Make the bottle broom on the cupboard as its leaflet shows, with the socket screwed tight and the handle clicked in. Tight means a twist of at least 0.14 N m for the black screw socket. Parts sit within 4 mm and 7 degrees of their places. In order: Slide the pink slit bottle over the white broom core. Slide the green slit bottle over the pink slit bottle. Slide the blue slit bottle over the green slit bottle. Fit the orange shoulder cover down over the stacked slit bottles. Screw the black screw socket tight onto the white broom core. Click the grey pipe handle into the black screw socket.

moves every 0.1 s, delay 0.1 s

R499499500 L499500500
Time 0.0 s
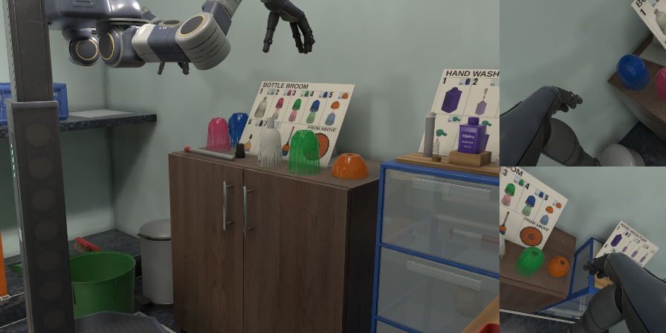C512 R521489587500600500585500552096t515488623i521606624m504606625r487607622l472604602e473487518 L420508765500600500415500448096t515512623i521394624m504394625r487393622l472396602e431476691

R498497500 L499497500
R498491500e501492501 L499491500e500492500
R499483500e501484501 L498483500e500484500
R499476500e501478502 L498477500e500479500
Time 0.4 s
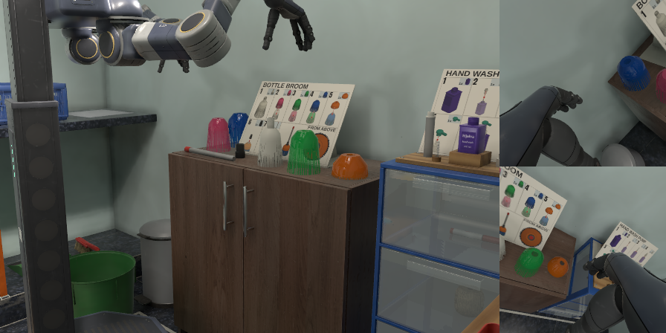C512 R521485587500600500585500552096t515488623i521606624m504606625r487607622l472604602e473484519 L420504765500600500415500448096t515512623i521394624m504394625r487393622l472396602e431472691

R498475500e502477502 L498476499e500479500
R498477500e501478501 L499477500e500479500
R499478500e501479501 L499479500e500480500
R499479500e501480501 L499480500e500481500
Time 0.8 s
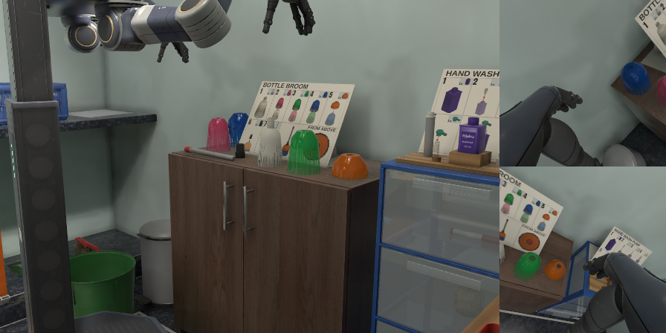C512 R521476587500600500585500552096t515488623i521606624m504606625r487607622l472604602e473476519 L420495765500600500415500448096t515512623i521394624m504394625r487393622l472396602e431465691

R498481500e501481501 L499481500e500482500
R498482499e500483500 L498482500e500483500
R499484499e500484500 L498484500e500484500
R499489500e500488500 L498489500e501487500
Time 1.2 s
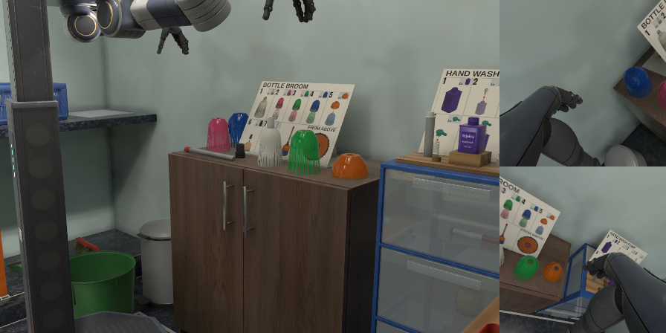C512 R521468587500600500585500552096t515488623i521606624m504606625r487607622l472604602e473468519 L420487765500600500415500448096t515512623i521394624m504394625r487393622l472396602e431457691

Le501494500
hold
hold
hold
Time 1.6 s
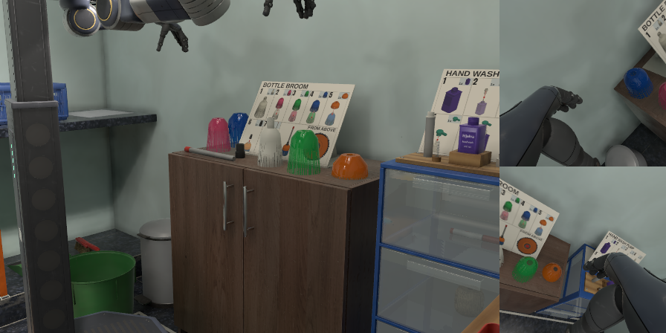C512 R521467587500600500585500552096t515488623i521606624m504606625r487607622l472604602e473465518 L420486765500600500415500448096t515512623i521394624m504394625r487393622l472396602e431453691

hold
hold
L496498501501499499500
L493496505502497499500
L488493508503494499500e498507507
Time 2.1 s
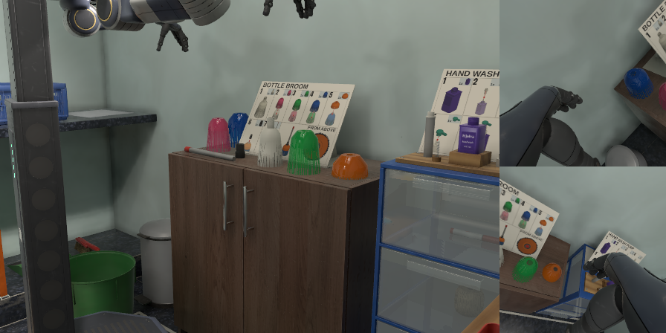C512 R521467587500600500585500552096t515488623i521606624m504606625r487607622l472604602e473465519 L419485766501600501415501447096t515512623i521394624m504394625r487393622l472396602e431453692

L484490511504491499500e497512510
L479487514505490498500e495512513
L476483516507488497500e493515516
L473479517508487497500e491519519
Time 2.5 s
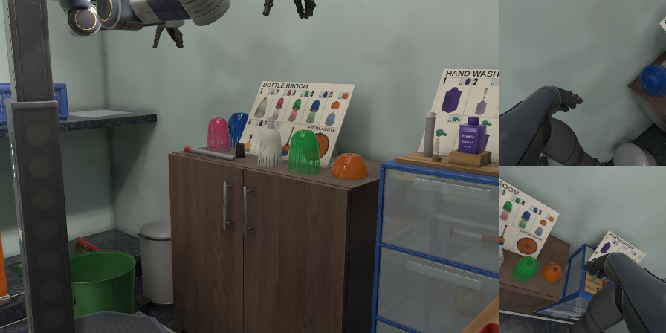C512 R521467587500600500585500552096t515488623i521606624m504606625r487607622l472604602e473465519 L412480771502600508423507436096t515512623i521394624m504394625r487393622l472396602e429459697

L471476517510486497500e489520520
L469473516512486497500e487521521
Re501500500 L470470514513486497500e484523522
L472468511513487497500e480525523
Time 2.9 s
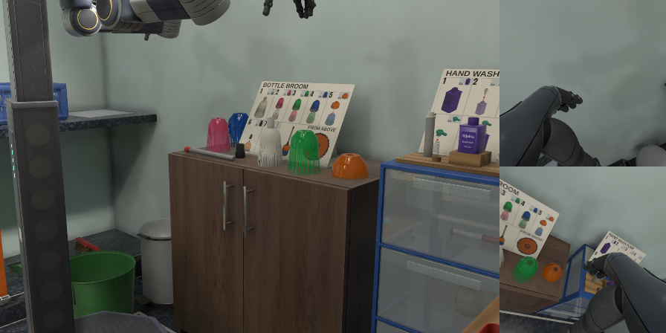C512 R521467587500600500585500552096t515488623i521606624m504606625r487607622l472604602e473465518 L400469779503597524439521424096t515512623i521394624m504394625r487393622l472396602e423468706

L476467507514489497500e477527523
L481468503515491498500e474529522
L488471500515494499500e472530520
L496475497514497500500e468530519
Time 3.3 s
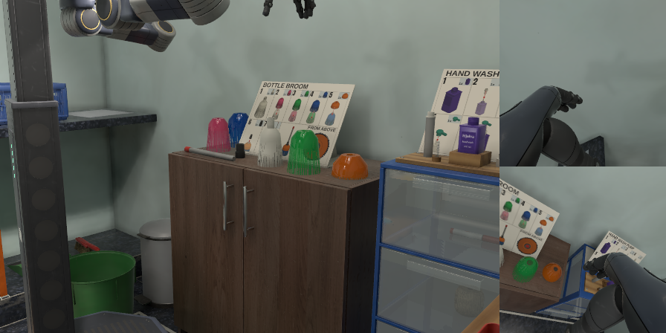C512 R521467587500600500585500552096t515488623i521606624m504606625r487607622l472604602e473465518 L392456783501591542451537421096t515512623i521394624m504394625r487393622l472396602e415476714

L503481493512499501500e465531517
L510485491510501502500e463528515
L514487491509503501500e462522513
L516490491508504500500e459517512
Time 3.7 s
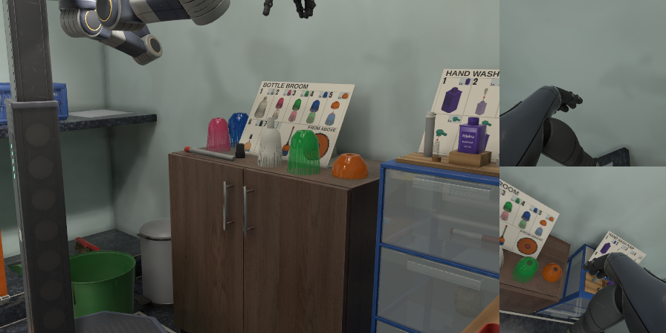C512 R521467587500600500585500552096t515488623i521606624m504606625r487607622l472604602e473465519 L394446780498580560452552429096t515512623i521394624m504394625r487393622l472396602e395491723

L518496490505504501500e458515511
L521506489502505501500e456511509
L522516489498506501500e458512506
L522526489495507502500e460511502
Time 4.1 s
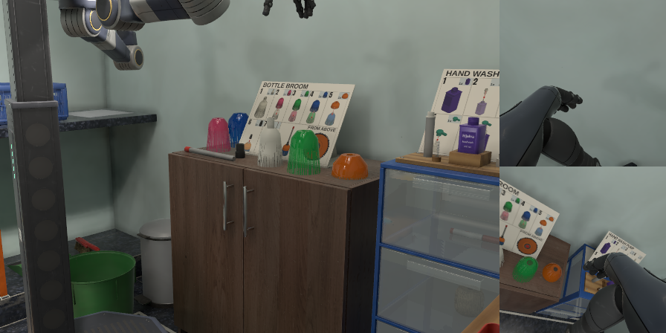C512 R521467587500600500585500552096t515488623i521606624m504606625r487607622l472604602e473465518 L403446776501576565446555436096t515512623i521394624m504394625r487393622l472396602e377497727

L520534487492507502500e460511499
L517541486489506502500e461510497
L514546485487505501500e464509495
L511548483485504501500e467508494
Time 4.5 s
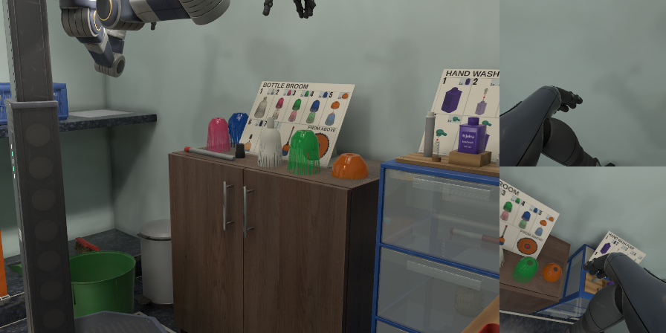C512 R521467587500600500585500552096t515488623i521606624m504606625r487607622l472604602e473465518 L412463770503584553438544435096t515512623i521394624m504394625r487393622l472396602e360501726

L507549481484503502500e469507493
L504548479483503502500e472506492
L501545479483502501500e475506491
L499542479484500501500e478505491
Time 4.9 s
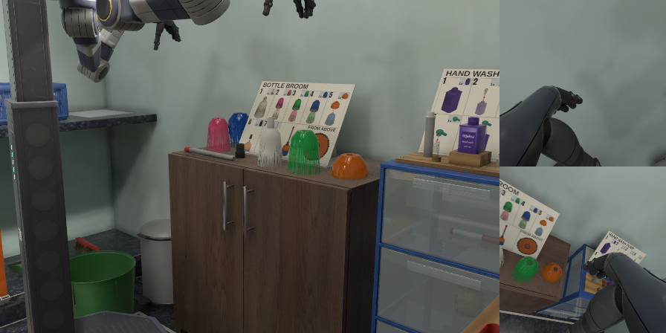C512 R521467587500600500585500552096t515488623i521606624m504606625r487607622l472604602e473465519 L415485761502595532434525429096t515512623i521394624m504394625r487393622l472396602e347504722

L498537479485500501500e481504491
L497532480486500501500e484503492
L496527482488499501500e487503493
L496521485490499500500e489502495
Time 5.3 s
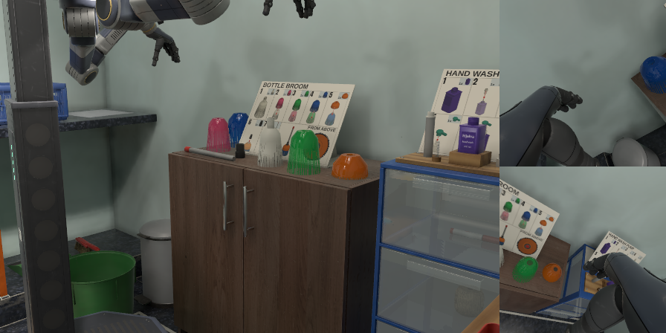C512 R521467587500600500585500552096t515488623i521606624m504606625r487607622l472604602e473464519 L415502751501599510434508425096t515512623i521394624m504394625r487393622l472396602e340506719

L497515488493499500500e492501496
L498510492495499500500e496502497
L498505495e499500499
L499502498499500500500
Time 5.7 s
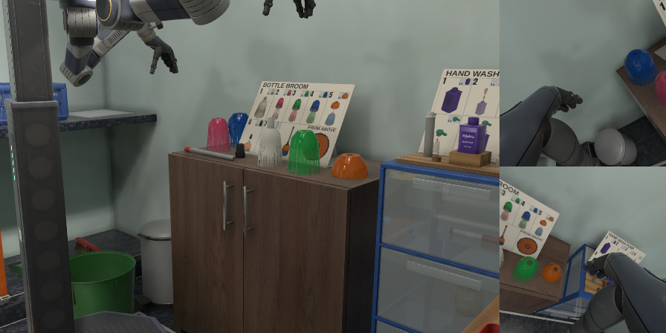C512 R521467587500600500585500552096t515488623i521606624m504606625r487607622l472604602e473464519 L414507747500600501436501423096t515512623i521394624m504394625r487393622l472396602e337507717

hold
hold
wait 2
L498499499
hold
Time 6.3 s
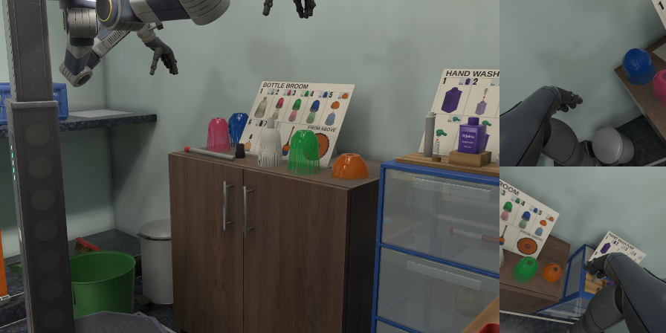C512 R521467587500600500585500552096t515488623i521606624m504606625r487607622l472604602e473465519 L414508746500600500436500423096t515512623i521394624m504394625r487393622l472396602e337507717

L498499499
hold
hold
hold
B502496503
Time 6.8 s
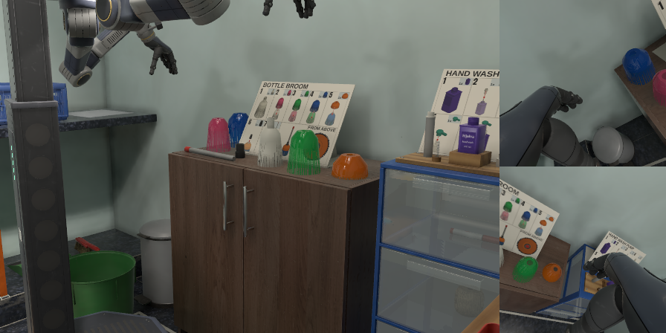C512 R521467587500600500585500552096t515488623i521606624m504606625r487607622l472604602e473465519 L413508746500600500436500423096t515512623i521394624m504394625r487393622l472396602e337507717

B506486509
B512474518
B518464526
B523455532
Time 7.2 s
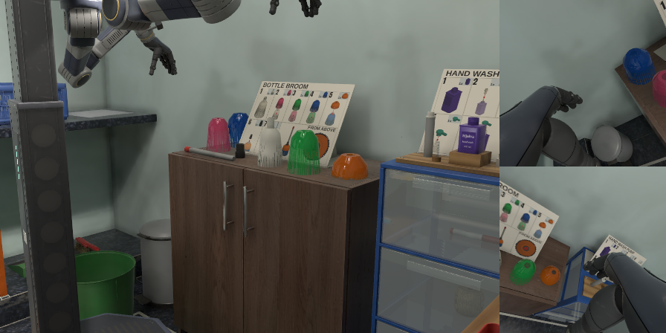C512 R527466589500600500583500555096t515488623i521606624m504606625r487607622l472604602e481465518 L414508744501600500439500421096t515512623i521394624m504394625r487393622l472396602e339507713

B526448536
B528445538
B528445539
B527448537
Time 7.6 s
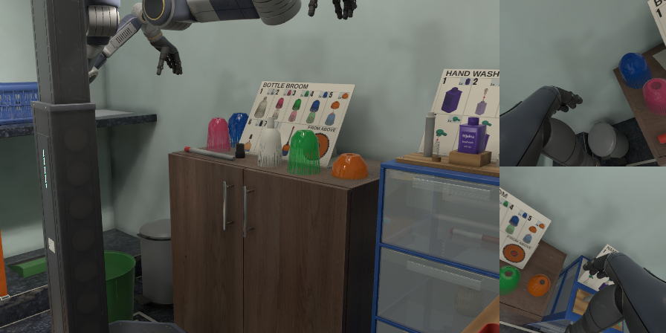C512 R555467593500600500576500565096t515488623i521606624m504606625r487607622l472604602e519465518 L423508732500600500449500414096t515512623i521394624m504394625r487393622l472396602e352507691

B524453534
B520461528
B514470521
B509481513
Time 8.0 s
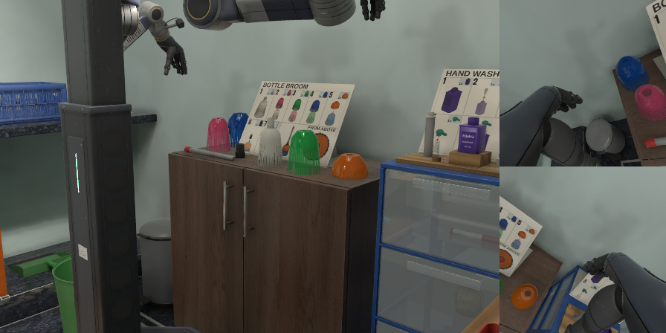C512 R573467599499600500570500572096t515488623i521606624m504606625r487607622l472604602e542464521 L429508726500600500457500410096t515512623i521394624m504394625r487393622l472396602e361507679

hold
hold
hold
hold
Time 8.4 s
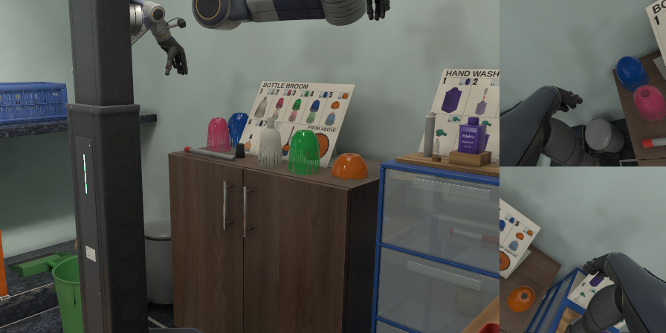C512 R573466600500600500569500572096t515488623i521606624m504606625r487607622l472604602e545464521 L428508726501600500458500409096t515512623i521394624m504394625r487393622l472396602e362507677

hold
hold
hold
hold
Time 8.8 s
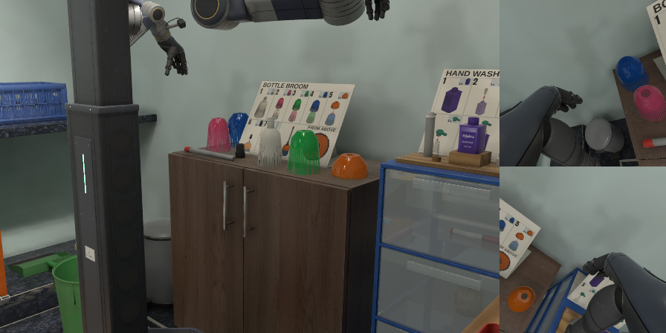C512 R574467600500600500569500572096t515488623i521606624m504606625r487607622l472604602e545465521 L429508725500600500458500409096t515512623i521394624m504394625r487393622l472396602e362507678

hold
hold
Lt500504499i500495498m500498499
Lt498512494i500491495m500491495r500495497l500498498
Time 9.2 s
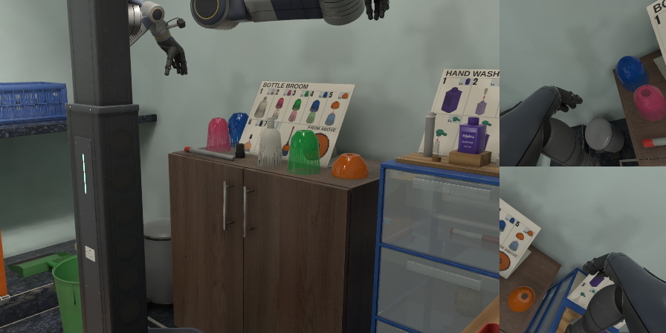C512 R574467600500600500569500572096t515488623i521606624m504606625r487607622l472604602e545465521 L428508726500600500458500409096t515513623i521393624m504393625r487393622l472396602e362507678

Lt501519489i500480487m500483489r500487492l499491494
Lt501519486i500480485m500482487r500483489l499487490
Lt502513489i500485488r500483487l497481483
Lt499507493i500493492m500491492
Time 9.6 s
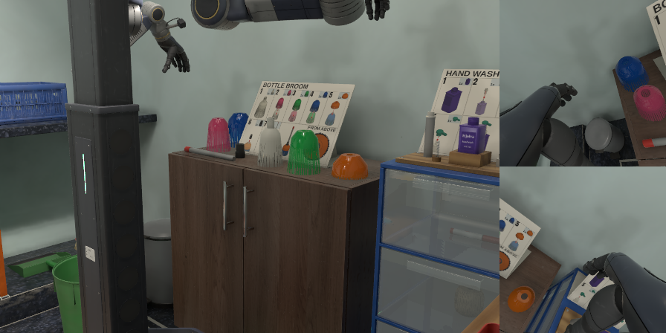C512 R574467600500600500569500572096t515488623i521606624m504606625r487607622l472604602e545465521 L429508725500600500458500409096t516534609i521372610m504375612r487376611l471383592e362507678

Lt497502497i500498497m500495496r500493494
Lt499501499l500497496
hold
Rt500496499i500505498m500502499r500501500
Rt500488495i500514493m500509495r500506497l500502498
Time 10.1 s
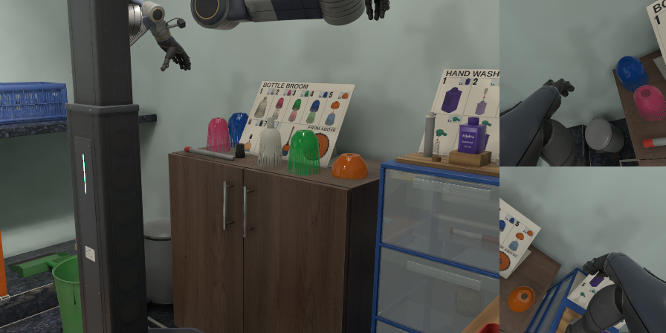C512 R574467600500600500569500572096t515488623i521606624m504606625r487607622l472604602e545465521 L429508725500600500458500409096t515536607i521371607m504370608r487370605l470376585e362507678

Rt499482489i500520487m500517489r500514492l499509494
Rt499481486i500519486m500518487r500516489l499513490
Rt500486488r500516487l497519483
Rt499493493i500506493m500509492
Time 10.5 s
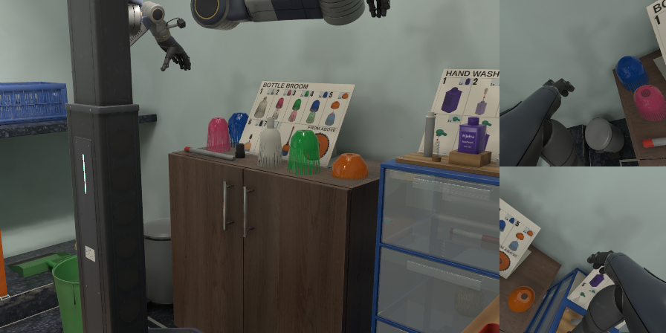C512 R574467600500600500569500572096t514471613i521624614m504622616r487619615l471611598e545465521 L429508725500600500458500409096t515536607i521371607m504370608r487370605l470376585e362507678

Rt498497497m500505496r500507494
Rt500499499l500503496
Rt502500499 L502502500500501500500t500496504i500505505m500505505r500505504l502505506
L511510501500503500500t500488509i500512510m500512510r500512510l502511511
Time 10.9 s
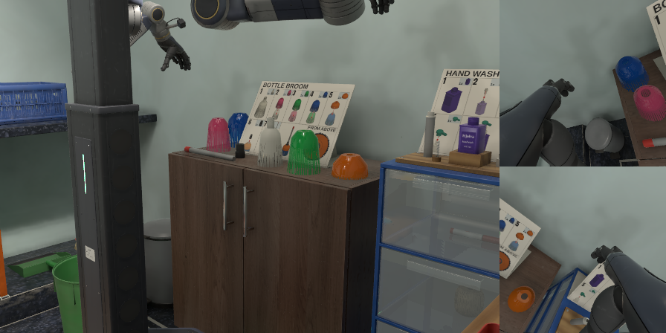C512 R574467600500600500569500572096t514464607i521630607m504630608r487630605l469624584e545465521 L429508726500600500457500410096t515536607i521371607m504370608r487370605l470376585e362507678

L520520501500506500500t500488509m500512510r500512510l502511511
L527527502500508500500t500490507i500513509m500513509r500512509l501511509
L531531503500509500500t501494504i500512508m500513508r500513508l500511508
L533532503501509500500i500512507m500513506r500513506l500510507
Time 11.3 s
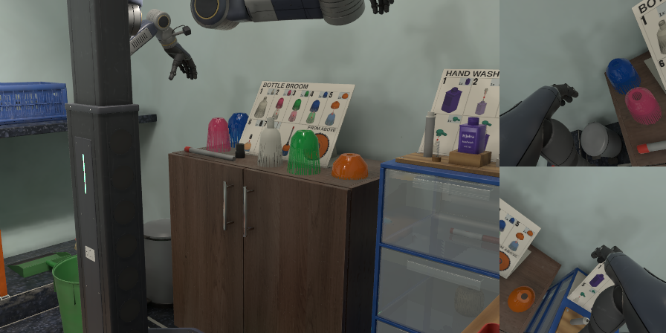C512 R574467600500600500569500572096t516464606i521630607m504630608r487630605l470624585e545465521 L438518727500600500449500414096t515523617i521385619m504385621r487384616l472390598e368512677

L533532503501509500500t500496502i500508504m500506503r500507503l500504503e514509501
L533532503500509500500t500495503i500507503m500505501r500504501l500503502e514507502
L533532503500509499500t500492504m500503500r500503501e515507502
L533532503501509499500
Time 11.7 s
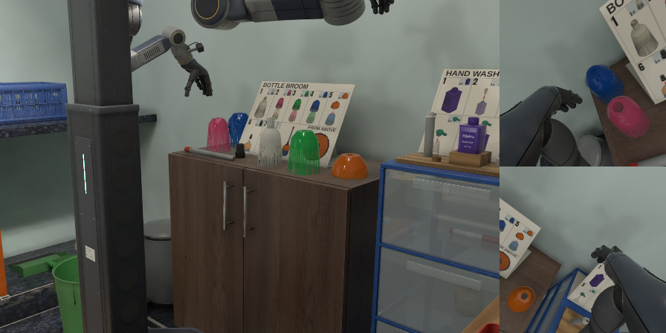C512 R574467600500600500569500572096t516464606i521630607m504630608r487630605l470624584e545465521 L453532728499600499437499422096t515518620i521395625m504395625r487394621l472397603e374515678

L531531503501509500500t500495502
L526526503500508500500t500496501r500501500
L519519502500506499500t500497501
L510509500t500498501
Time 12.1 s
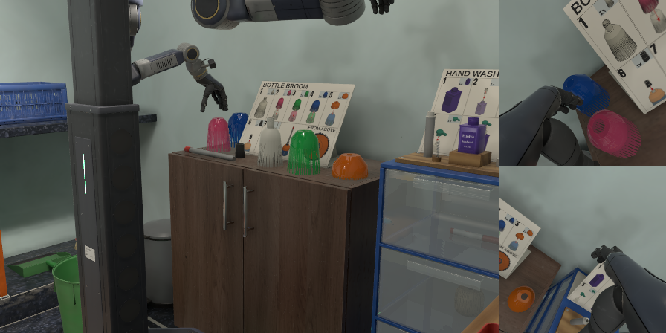C512 R574467600500600500569500572096t516464606i521630607m504630608r487630605l470624584e545465521 L465544730499600499429499430096t515511623i521397625m504397625r488396622l472398604e380517680

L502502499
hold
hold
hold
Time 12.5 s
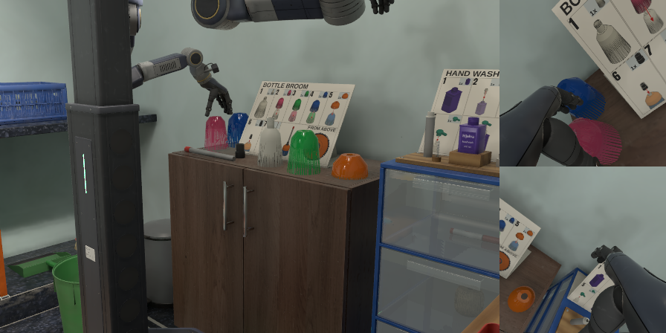C512 R574467600500600500569500572096t516464606i521630607m504630608r487630605l470624584e545465521 L468546730500600500427500432096t515510624i521397625m504397625r488397622l472398604e381518679

hold
L494503507500498500500
L490508513500496500500
L492517510
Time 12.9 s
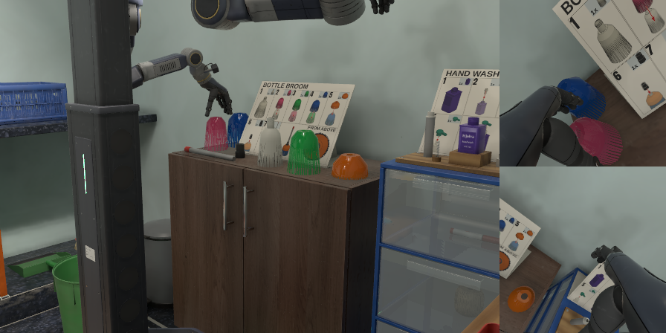C512 R574467600500600500569500572096t516464606i521630607m504630608r487630605l470624584e545465521 L467547731500600500428500431096t515509624i521397625m504397625r488397622l472398604e381518679

L496524503e499507493
L498526500e499507492
L499523500e501507492
L500514499e501505495
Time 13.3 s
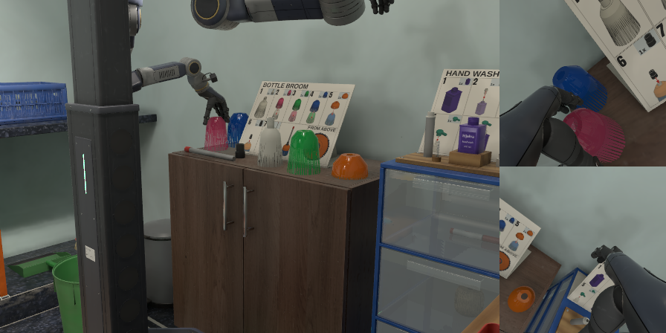C512 R574467600500600500569500572096t516464606i521630607m504630608r487630605l470624584e545465521 L465556734500600500430500429096t515509624i521397625m504397625r488397622l472398604e380520676

Le500501499
hold
hold
L499484499
